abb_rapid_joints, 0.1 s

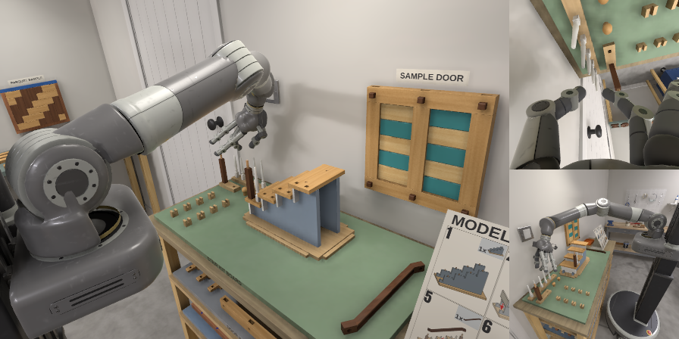R joints -12 75 54 55 -49 59 -142, 651 550 205, -3 49 -87, -99 11 10, 28, tips 0 -27 175, 30 124 157, 0 25 178, -30 124 157. Torso joints 881. Base. Camera 93 -557 647, 43 81 -41, 86 -50 -11
MoveAbsJ [-12.5,74.7,54.4,54.8,-48.7,58.7,-142.3], vmax, fine, tool0;
g_MoveTo 28.5;
Set_thumb [0.0,-26.9,175.3];
Set_index [30.3,124.4,157.3];
Set_middle [0.0,24.9,177.9];
Set_ring [-30.3,124.4,157.0];
Set_torso [881.2];
Set_base [0.0,0.0,0.0];

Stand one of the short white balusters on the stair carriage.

MoveAbsJ [-14.8,78.6,54.0,50.4,-48.8,57.0,-143.6], vmax, fine, tool0;
g_MoveTo 28.7;
Set_thumb [0.0,-27.1,175.3];
Set_index [30.3,123.9,157.8];
Set_middle [0.0,25.0,177.8];
Set_ring [-30.3,124.1,157.4];
